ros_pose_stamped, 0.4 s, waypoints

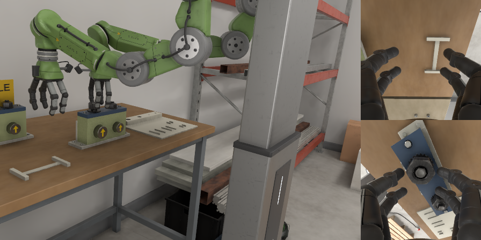R 501 131 150, 0 0 -100, 90 -44 0, 51, tips 18 -33 147, 18 33 147, -18 32 147, -18 -33 146. L 487 352 164, -1 0 -100, -100 -1 1, 70, tips 18 43 146, 18 -43 146, -18 -43 146, -18 43 147. Base. Camera -428 957 426, 54 -80 -25, -81 -58 9
right_pose: {position: {x: 0.5013, y: 0.1309, z: 0.1499}, orientation: {x: 0.847, y: 0.531, z: 0.000, w: 0.000}}
right_gripper: {position: 0.0507}
right_thumb: {thumb_x: 0.0181, thumb_y: -0.0333, thumb_z: 0.1469}
right_index: {index_x: 0.0184, index_y: 0.0334, index_z: 0.1468}
right_middle: {middle_x: -0.0184, middle_y: 0.0324, middle_z: 0.1466}
right_ring: {ring_x: -0.0184, ring_y: -0.0327, ring_z: 0.1462}
left_pose: {position: {x: 0.4872, y: 0.3525, z: 0.1637}, orientation: {x: 0.711, y: -0.703, z: -0.001, w: 0.002}}
left_gripper: {position: 0.0697}
left_thumb: {thumb_x: 0.0184, thumb_y: 0.0430, thumb_z: 0.1462}
left_index: {index_x: 0.0184, index_y: -0.0428, index_z: 0.1463}
left_middle: {middle_x: -0.0184, middle_y: -0.0427, middle_z: 0.1463}
left_ring: {ring_x: -0.0184, ring_y: 0.0429, ring_z: 0.1468}
base: {forward: 0.0000, left: 0.0000, turn_left: 0.000}

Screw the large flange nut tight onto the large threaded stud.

right_pose: {position: {x: 0.5035, y: 0.1301, z: 0.1505}, orientation: {x: 0.830, y: 0.557, z: 0.000, w: 0.000}}
right_gripper: {position: 0.0504}
right_thumb: {thumb_x: 0.0181, thumb_y: -0.0331, thumb_z: 0.1469}
right_index: {index_x: 0.0184, index_y: 0.0338, index_z: 0.1467}
right_middle: {middle_x: -0.0184, middle_y: 0.0327, middle_z: 0.1467}
right_ring: {ring_x: -0.0184, ring_y: -0.0322, ring_z: 0.1464}
left_pose: {position: {x: 0.4870, y: 0.3521, z: 0.1638}, orientation: {x: 0.713, y: -0.702, z: -0.001, w: -0.001}}
left_gripper: {position: 0.0699}
left_thumb: {thumb_x: 0.0184, thumb_y: 0.0431, thumb_z: 0.1462}
left_index: {index_x: 0.0184, index_y: -0.0427, index_z: 0.1462}
left_middle: {middle_x: -0.0184, middle_y: -0.0430, middle_z: 0.1463}
left_ring: {ring_x: -0.0184, ring_y: 0.0437, ring_z: 0.1468}
base: {forward: -0.0001, left: -0.0001, turn_left: 0.000}
